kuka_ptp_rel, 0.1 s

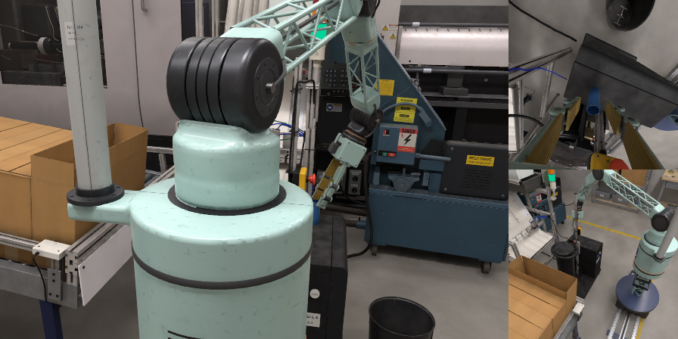R joints 19 70 78 27 51 36, 863 -154 701, -11 41 -91, -97 -25 0, 66. Torso joints 167. Base. Camera -623 -155 1268, 94 16 -30, 17 -98 2

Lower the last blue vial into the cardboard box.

PTP_REL {A1 -0.15, A2 0.37, A3 0.07, A4 0.26, A5 -0.44, A6 -0.20}
